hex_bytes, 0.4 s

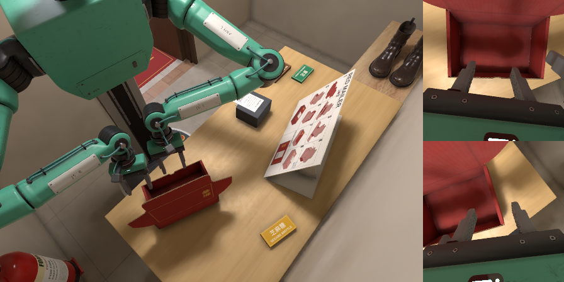R -305 827 315, 11 93 -35, -96 0 -28, 60. L -194 828 388, 11 92 -36, -96 0 -29, 60. Base. Camera 994, -7 86 51, 100 8 0

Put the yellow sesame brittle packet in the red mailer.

7FA8087F980080080073F7FA8087F880080080075195C79E75F
